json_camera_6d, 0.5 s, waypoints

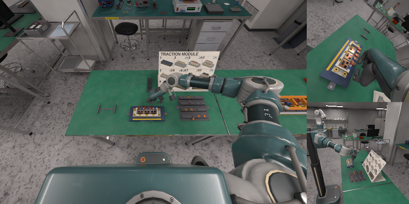R 13 10 690, 4 58 81, -100 2 3, 8, tips 17 30 106, 18 63 108, 6 43 74, -10 40 66, -21 39 59. Base. Head 0 60. Camera 689, 0 -50 -87
{"arm": {"position": [0.013, 0.010, 0.690], "rotation": [0.003, 0.813, -0.582, -0.999, 0.023, 0.027], "gripper": 0.008, "thumb": [0.017, 0.030, 0.106], "index": [0.018, 0.063, 0.108], "middle": [0.006, 0.043, 0.074], "ring": [-0.010, 0.040, 0.066], "little": [-0.021, 0.039, 0.059]}, "base": [0.000, 0.000, 0.000], "head": [0.002, 1.050]}

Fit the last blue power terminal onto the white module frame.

{"arm": {"position": [0.201, -0.022, 0.709], "rotation": [0.005, 0.799, -0.602, -1.000, 0.015, 0.012], "gripper": 0.008, "thumb": [0.017, 0.031, 0.106], "index": [0.017, 0.063, 0.107], "middle": [0.006, 0.043, 0.074], "ring": [-0.010, 0.040, 0.065], "little": [-0.021, 0.039, 0.059]}, "base": [0.000, 0.000, 0.000], "head": [0.001, 1.050]}
